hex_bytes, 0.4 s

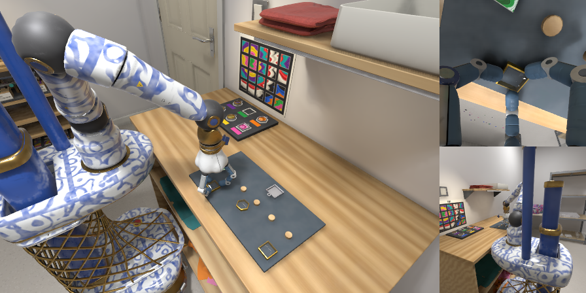R -31 542 483, 0 100 -1, 55 -1 -83, 32, tips 0 -22 133, 22 11 134, -22 12 134. Base. Camera 556, -1 63 78, 100 2 0

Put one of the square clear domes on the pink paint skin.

800800800800800800E128008177E57D47EB7DE8397ED7DF800800800
